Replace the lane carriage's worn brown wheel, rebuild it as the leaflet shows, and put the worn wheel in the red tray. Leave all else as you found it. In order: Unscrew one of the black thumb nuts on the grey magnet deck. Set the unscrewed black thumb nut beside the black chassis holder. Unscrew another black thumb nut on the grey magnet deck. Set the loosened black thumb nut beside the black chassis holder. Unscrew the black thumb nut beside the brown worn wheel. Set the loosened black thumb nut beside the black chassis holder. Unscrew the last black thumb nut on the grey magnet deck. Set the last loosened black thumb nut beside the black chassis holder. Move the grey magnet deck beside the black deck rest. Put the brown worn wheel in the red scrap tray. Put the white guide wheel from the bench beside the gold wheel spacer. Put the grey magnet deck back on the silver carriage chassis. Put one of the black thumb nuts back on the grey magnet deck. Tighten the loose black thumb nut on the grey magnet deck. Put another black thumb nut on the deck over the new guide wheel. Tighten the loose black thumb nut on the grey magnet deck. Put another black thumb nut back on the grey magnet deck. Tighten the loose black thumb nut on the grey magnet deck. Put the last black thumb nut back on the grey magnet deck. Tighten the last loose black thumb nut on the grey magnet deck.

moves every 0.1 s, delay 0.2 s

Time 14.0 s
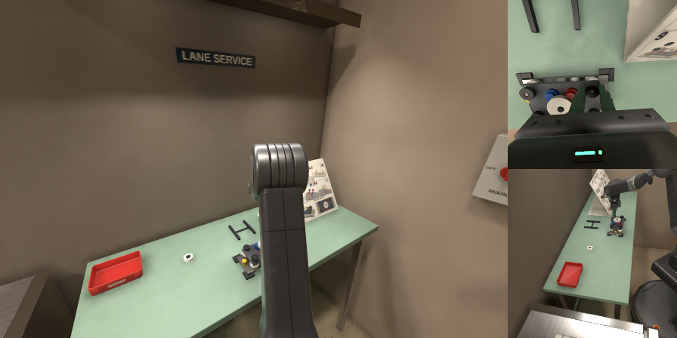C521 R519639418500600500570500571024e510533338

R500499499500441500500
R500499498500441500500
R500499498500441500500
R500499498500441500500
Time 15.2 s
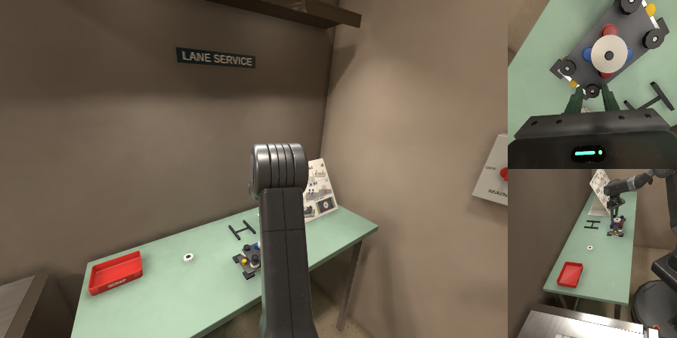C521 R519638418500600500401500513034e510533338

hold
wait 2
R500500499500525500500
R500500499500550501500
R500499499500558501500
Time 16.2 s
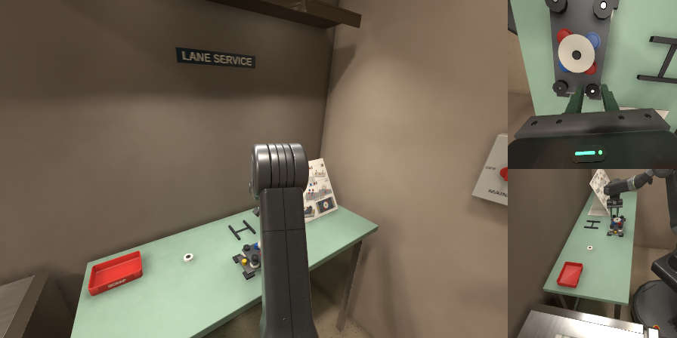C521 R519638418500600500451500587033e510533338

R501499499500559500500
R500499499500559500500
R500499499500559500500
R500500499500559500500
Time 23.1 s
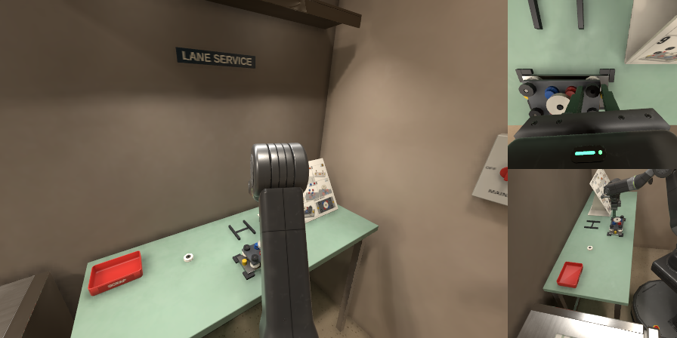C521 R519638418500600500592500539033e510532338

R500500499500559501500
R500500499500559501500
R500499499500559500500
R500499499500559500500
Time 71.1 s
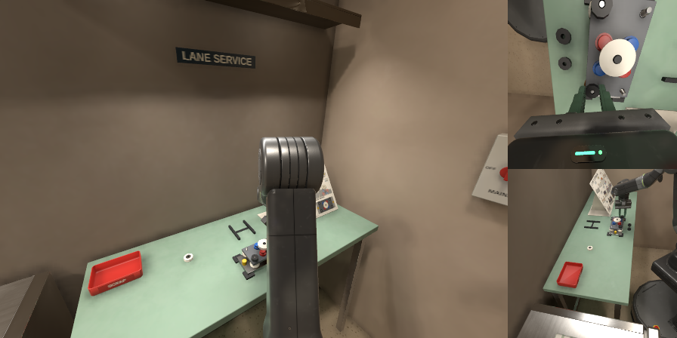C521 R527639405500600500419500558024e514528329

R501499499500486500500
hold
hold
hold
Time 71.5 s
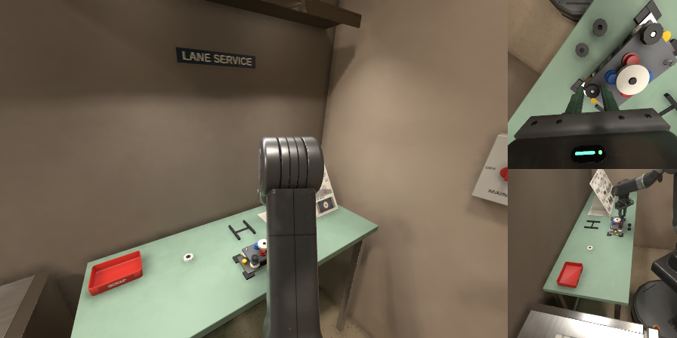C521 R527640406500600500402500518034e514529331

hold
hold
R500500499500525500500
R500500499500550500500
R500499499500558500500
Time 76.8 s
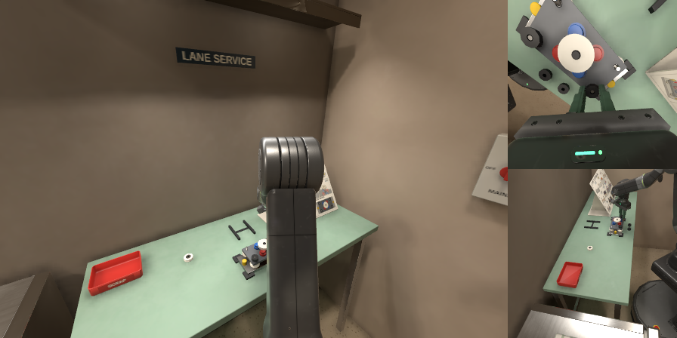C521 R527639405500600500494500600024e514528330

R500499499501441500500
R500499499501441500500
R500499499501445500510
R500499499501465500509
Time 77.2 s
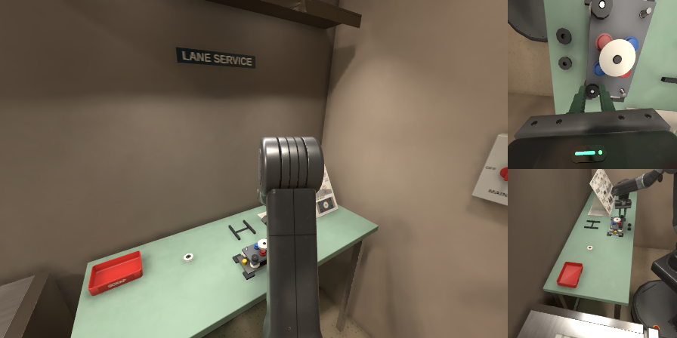C521 R527640406500600500419500558024e514529331

R501499499501486500500
hold
R500499499
hold
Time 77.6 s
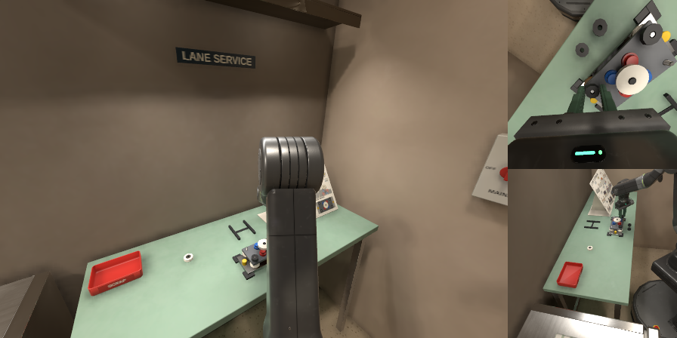C521 R527639405500600500402500518033e514528329

hold
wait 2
R500499499499525500500
R500499499499550500500
R500500499500558500500
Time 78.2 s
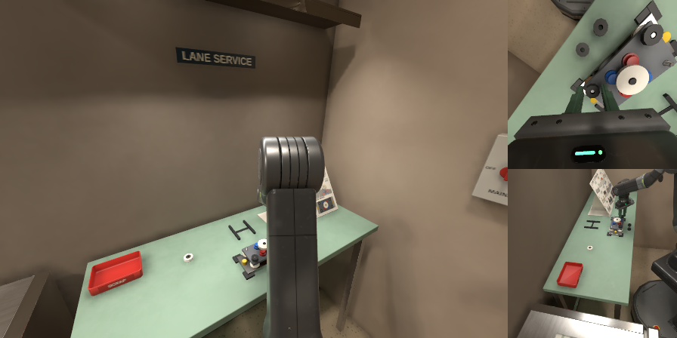C521 R527639405500600500403500523033e514528329

R500500499500559500500
R500499499500559500500
R500499499500559500500
R500499499500559500500
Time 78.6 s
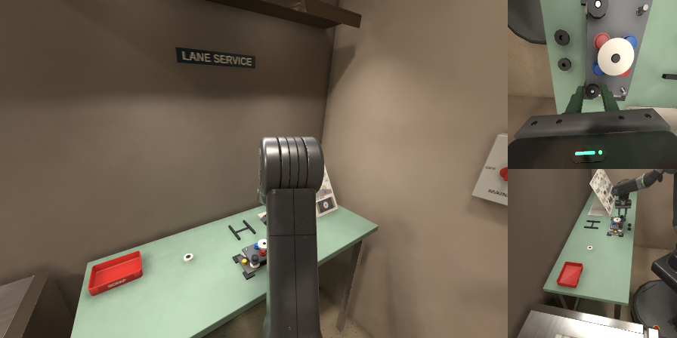C521 R527639405500600500456500590033e514528330

R500499499500559500500
R500499499500559500500
R500499499500559500500
R501500499500559500500
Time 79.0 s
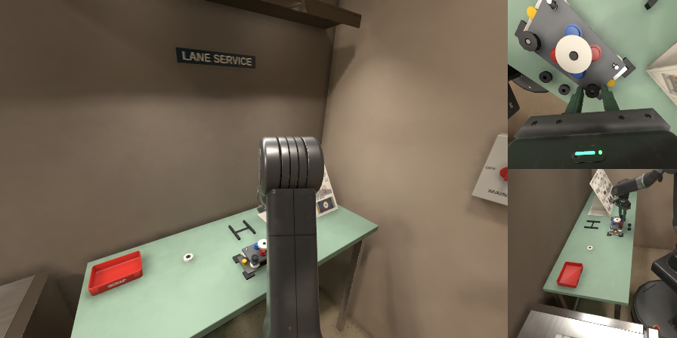C521 R527639405500600500542500591033e514528329

R501500499500559500500
R500499499500559500500
R500499499500559500500
R500499499500559500500
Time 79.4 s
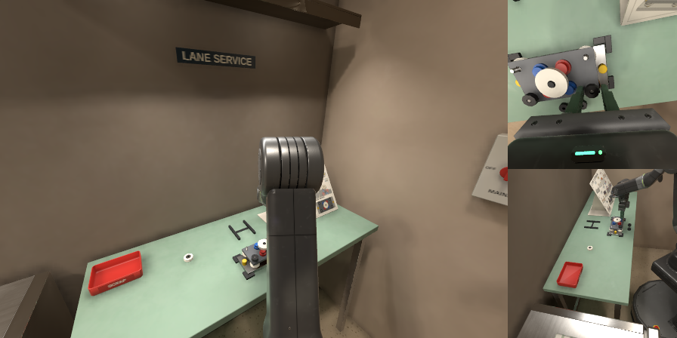C521 R527639405500600500597500524033e513528329

R500499499500559500500
R500499499500559500500
R500500499500559500500
R500500499501559500500
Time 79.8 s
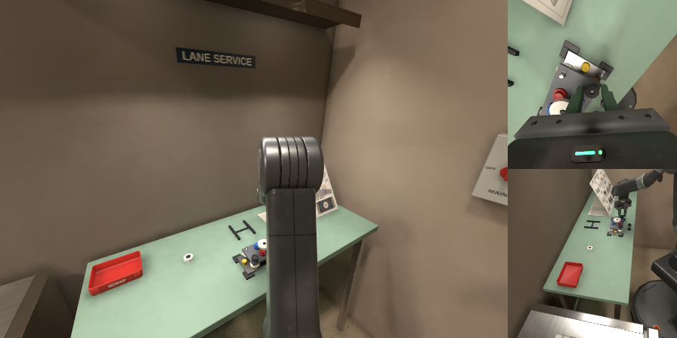C521 R527639405500600500579499439033e513528330

R500499499501559500500
R500499499500559500500
R500499499500559500500
R500499499501559500500
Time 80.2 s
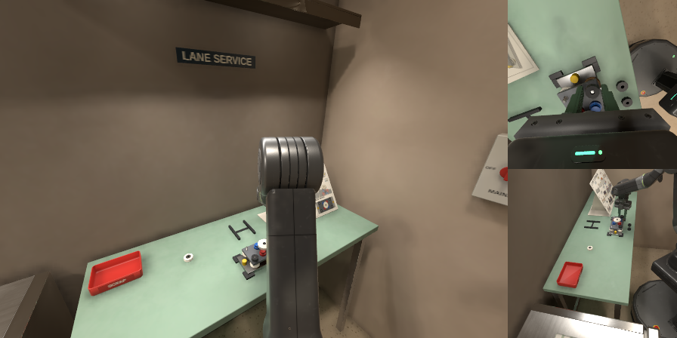C521 R527639405500600500502500400033e513528330

R500499499501559500467
R500499499500559500500
R500499499500555500500
R500500499500533500500
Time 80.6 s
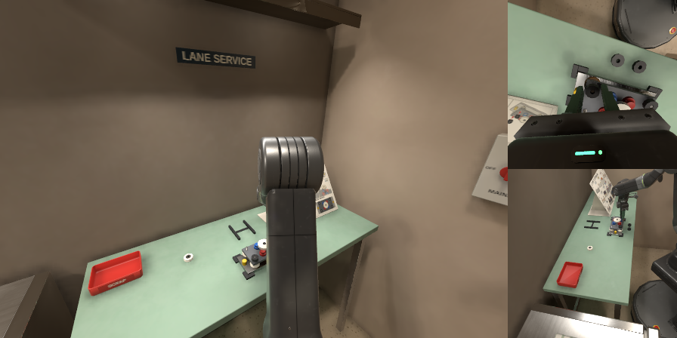C521 R527639405500600500423500436033e513528330

R500500499500507500500
R501500499500477500500
R500500499500453500500
R500500499500442500500
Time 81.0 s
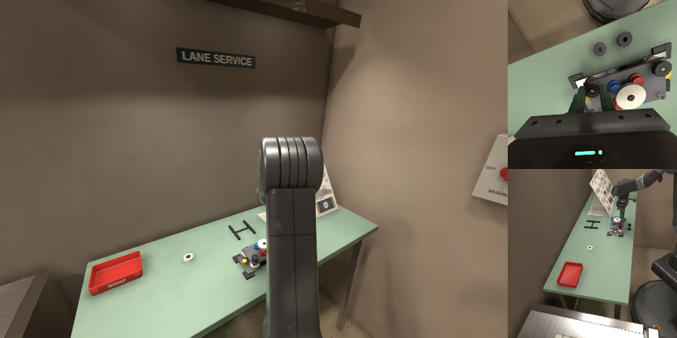C521 R527640407500600500406500465025e513529331

R500499499500441500500
R501499499500441500500
R501499499500441500500
R501499499500441500500
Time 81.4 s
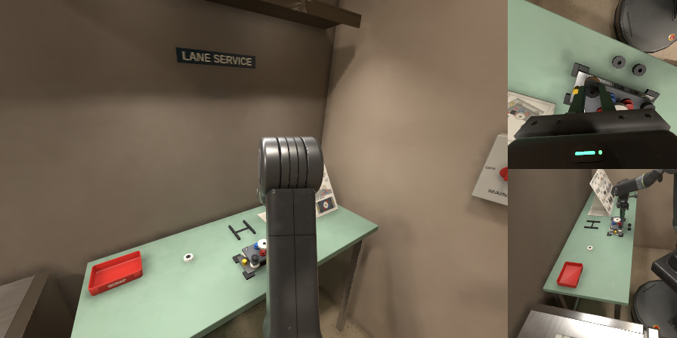C521 R527640406500600500464500407025e513529331

R501499499500441500500
R501499499500442500500
R500499499500442500500
R500499499500441500500
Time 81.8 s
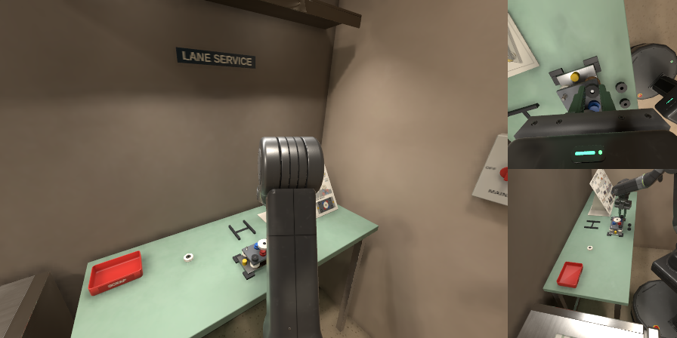C521 R527640406500600500551500414025e514529331

R500499499500441500500
R501499499500441500500
R501499499500441500500
R501499499500441499500
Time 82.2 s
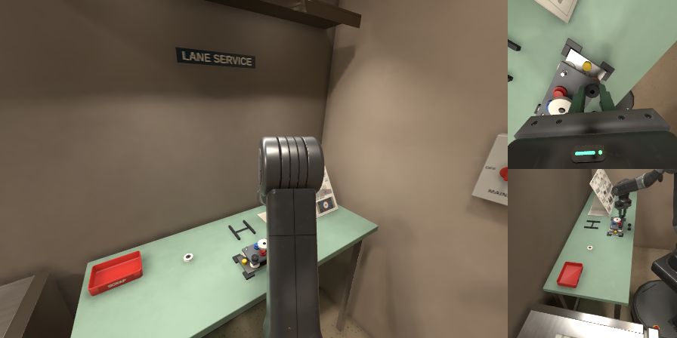C521 R527638405500600500599500485025e514528329

R500499499500441499500
R500499499500441500500
R500499499500441500500
R500499499500441500500
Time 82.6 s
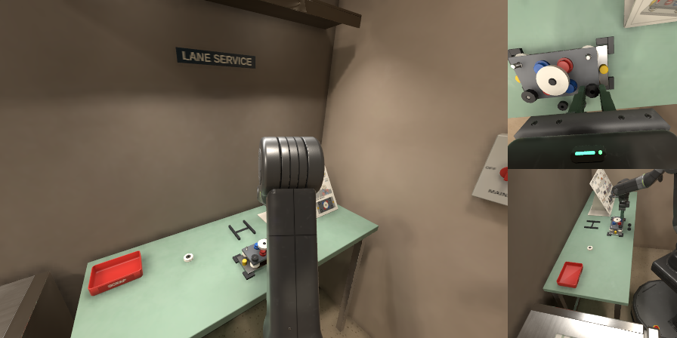C521 R527638405500600500574500568025e514528329

R500499499500442500500
R500499499500442500500
R500499499500441500500
R500499499501441500500
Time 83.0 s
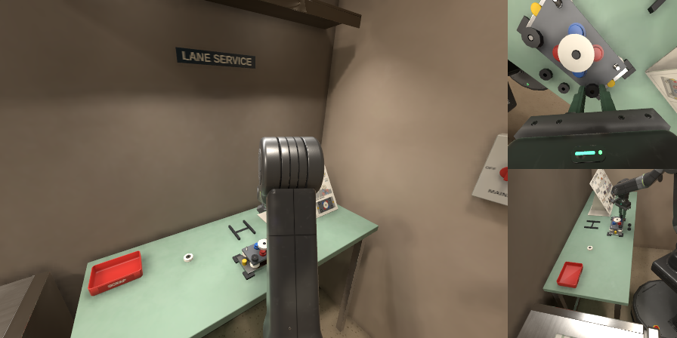C521 R527638405500600500494500600025e514528329

R500499499501441500500
R500499499500441500500
R500499499500445500510
R500499499500465500508
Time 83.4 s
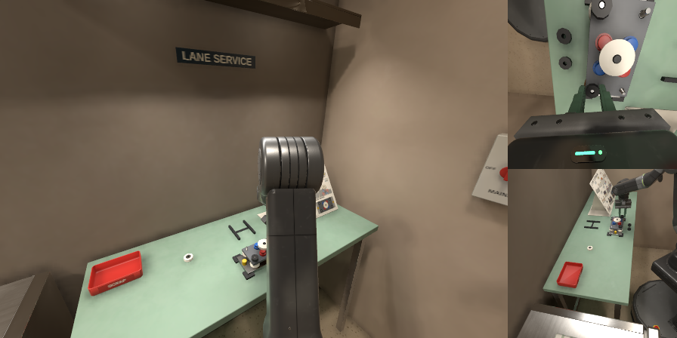C521 R527638405500600500419500558025e513528329

R500499499500486500500
hold
hold
hold
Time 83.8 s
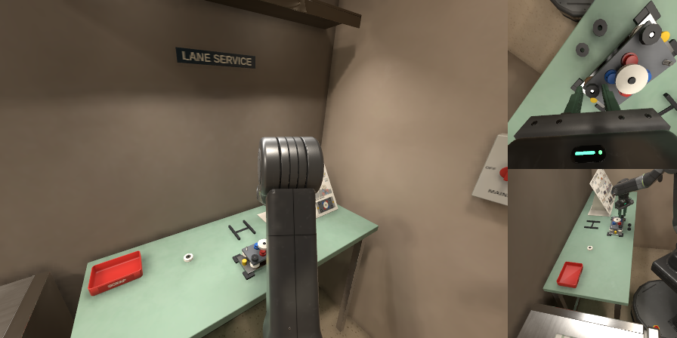C521 R527638405500600499402500518035e513528329

hold
hold
R500500499501525500500
R500500499501550500500
R500499499500558501500
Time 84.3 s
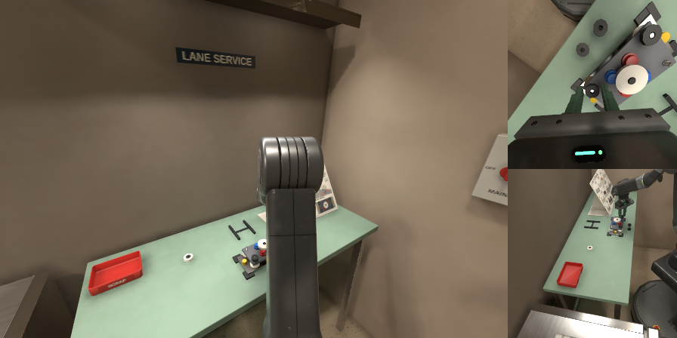C521 R527638405500600500405500533033e513528329

R501499499500559501500
R501499499500559500500
R500499499500559500500
R500499499500559500500
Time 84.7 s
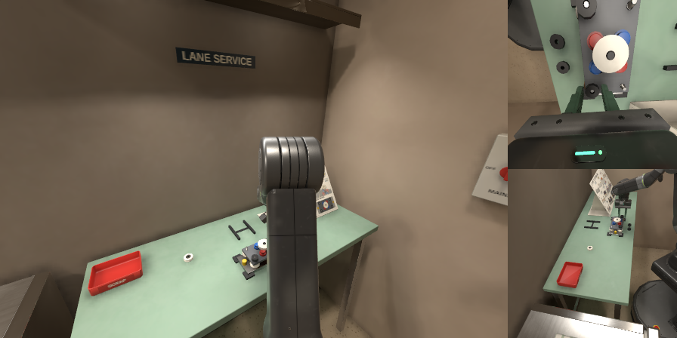C521 R527638405500600500466500594033e514528329

R500499499500559500500
R500499499500559500500
R500500499500559500500
R500500499500559500500
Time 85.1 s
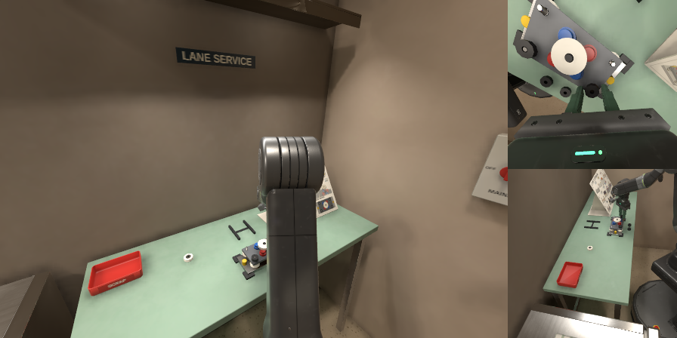C521 R527638405500600500552500585033e514527329

R500499499500559501500
R500499499500559501500
R500499499500559500500
R500499499500559500500
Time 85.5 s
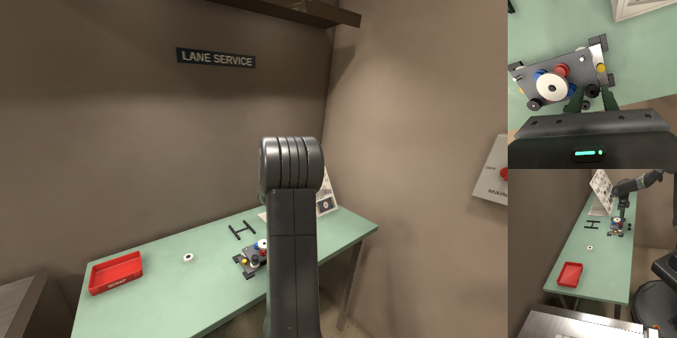C521 R527638405500600500599500513033e514528329

R500499499500559501500
R500500499500559501500
R500500499500559500500
R500499499500559500500
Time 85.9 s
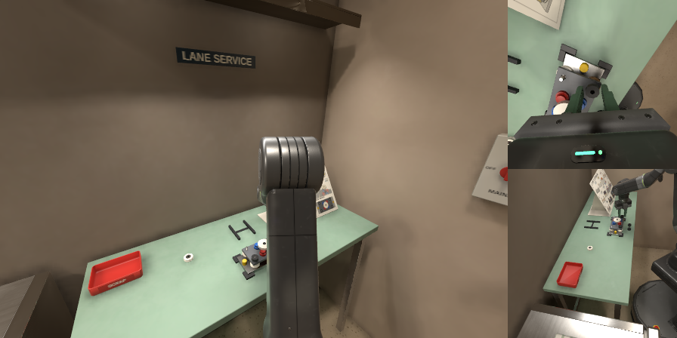C521 R527638405500600500572500430033e514528329

R500499499500559500500
R501499499500559500500
R500499499500559500500
R500499499500559500500
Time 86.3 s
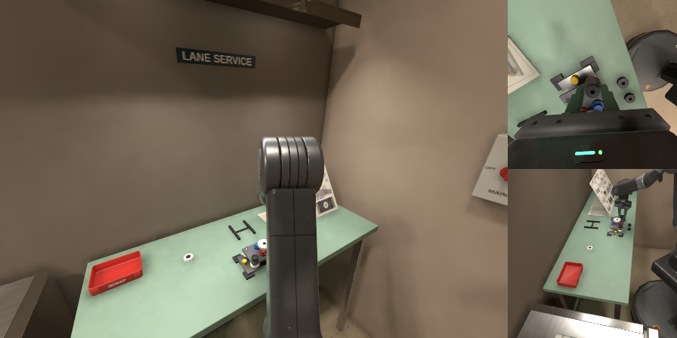C521 R527638405500600500491500400033e514528329

R500500499501559500467
R500500499501559500500
R500499498500555500500
R500499499500534500500
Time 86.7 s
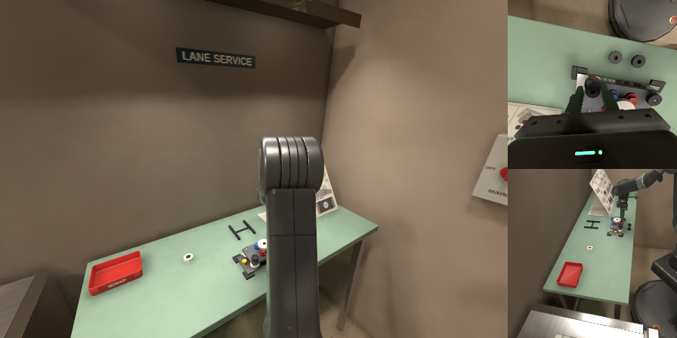C521 R527638405500600500416500445033e513528329

R500499499500507500500
R500499499500476500500
R500499499500452500500
R500499499500443500500
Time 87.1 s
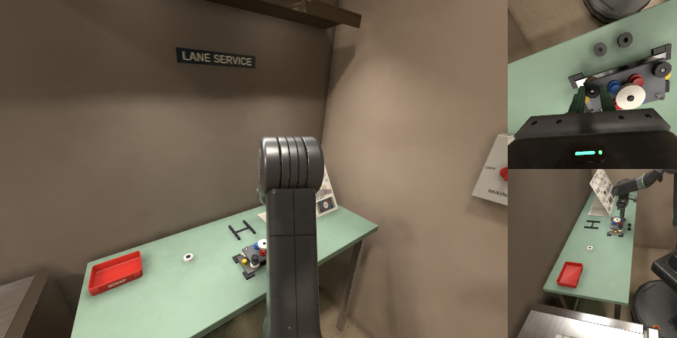C521 R527638405500600500410500457026e513528329

R500499499500442500500
R500499499500441500500
R500499499500441500500
R500499499500441500500
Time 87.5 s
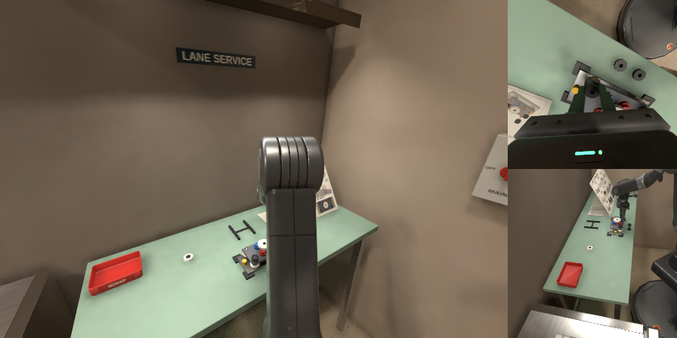C521 R527638405500600500475500403026e513528329

R500499499500441500500
R500499499500441500500
R500499499500441500500
R500499499500441500500
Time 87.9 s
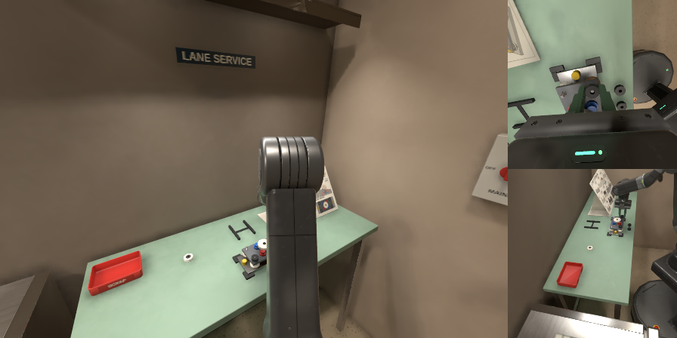C521 R527638405500600500560500420026e514528329

R500499499500442500500
R500499499500442500500
R500499499500441500500
R500499499500441500500
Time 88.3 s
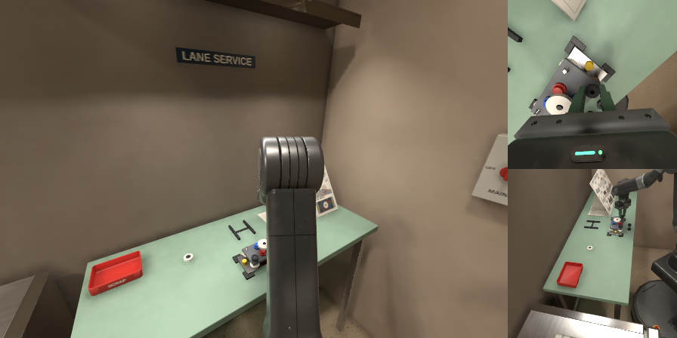C521 R527638405500600500600500496026e514528329

R500499499501441500500
R500499499501441500500
R500499499500441500500
R501499499500441500500
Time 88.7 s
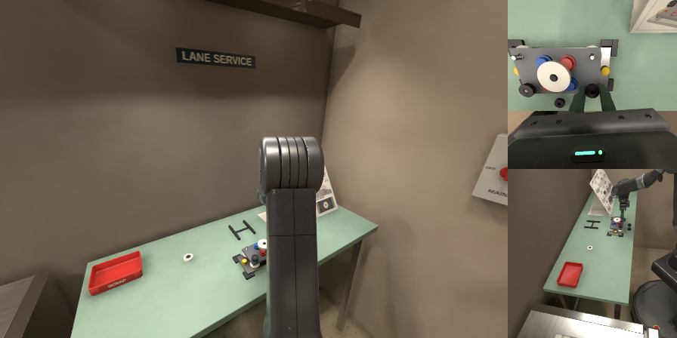C521 R527638405500600500566500575026e514528329

R501499499501441500500
R501499499501441500500
R501499499500442500500
R500499499501442500500
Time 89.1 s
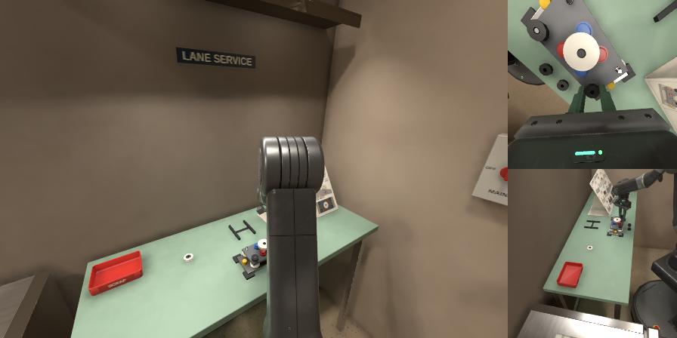C521 R527639406500600500482500598026e514529331

R500499499501441500500
R500499499501441500500
R501499499501445500510
R501499499501465500507
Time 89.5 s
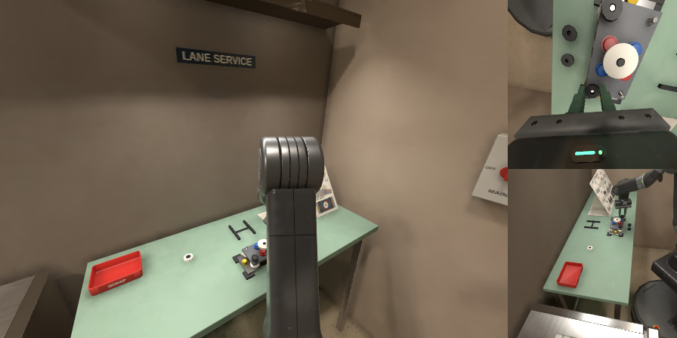C521 R527638405500600500413500549026e514528329

R500499499501486500500
hold
hold
hold
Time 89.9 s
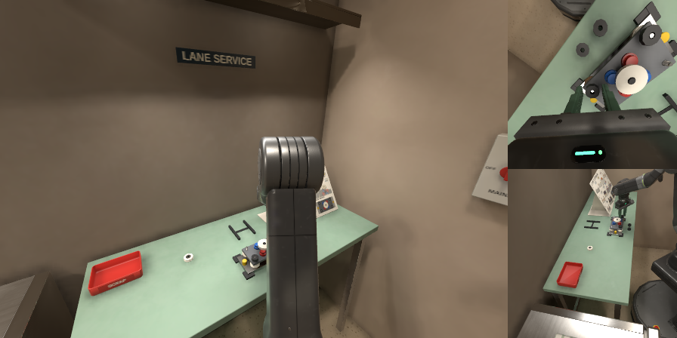C521 R527638405500600500402500518033e514527329

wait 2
R501499499500525500500
R501499499499550500500
R500499499500558500500
R500500499500558500500
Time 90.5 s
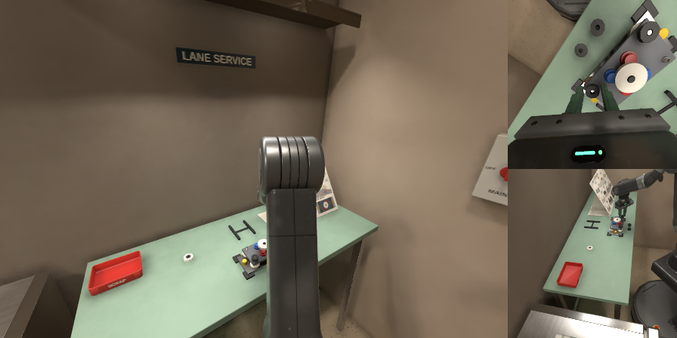C521 R527638405500600500410500543033e514527329

R500499499500559500500
R500499500500559500500
R500499499500559500500
R500500499500559500500
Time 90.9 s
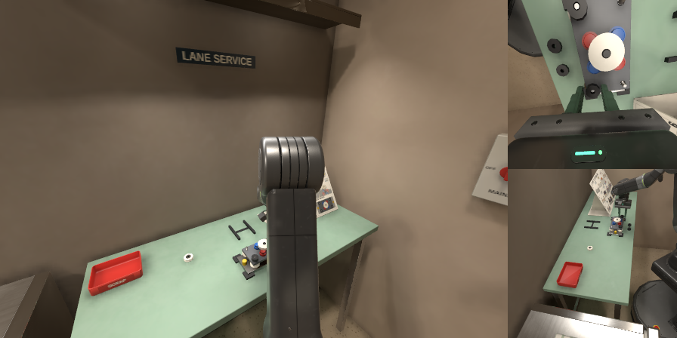C521 R527638405500600500476500597033e514527329

R500500499500558500500
R500499499500558500500
R500499499500559500500
R500499499500559500500
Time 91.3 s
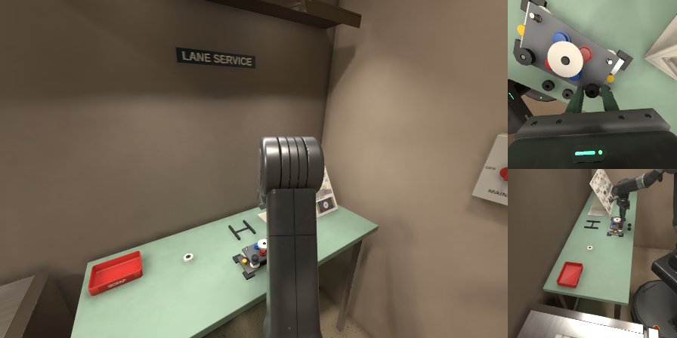C521 R527638405500600500560500580033e514528329

R500499499500559500500
R500499499500559500500
R500499499500559500500
R500500499500559500467
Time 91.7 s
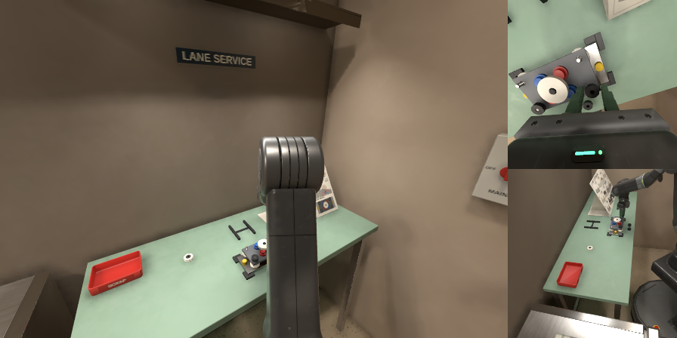C521 R527638405500600500600500502033e513528329

R500500499500558500500
R500499499501554500500
R500499499501533500500
R500499499500506500500
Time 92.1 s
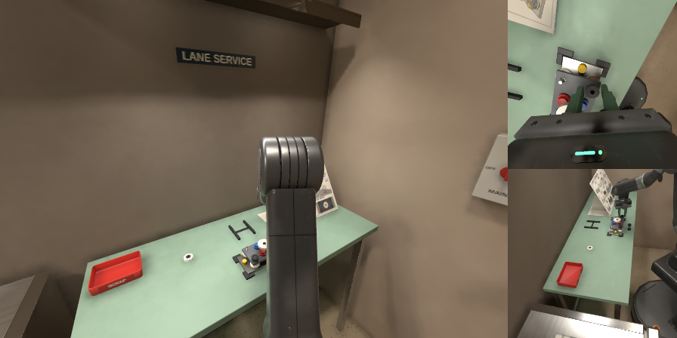C521 R527638405500600499566500425033e513528329

R500499499500476500500
R500499499500453500500
R500499499500443500500
R500499499500442500500
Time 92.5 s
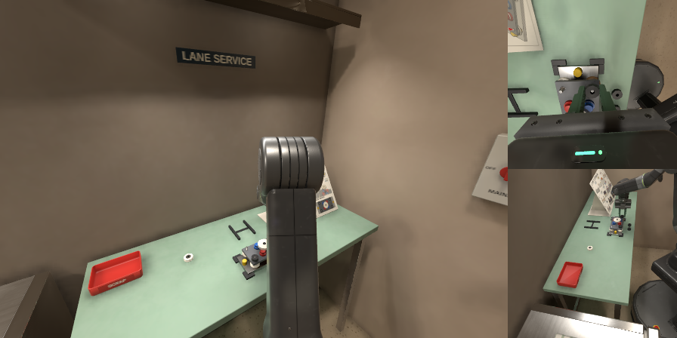C521 R527638405500600500571500429026e513528329

R500499499500442500500
R500499499500441500500
R500499499500441500500
R500499499500441500500
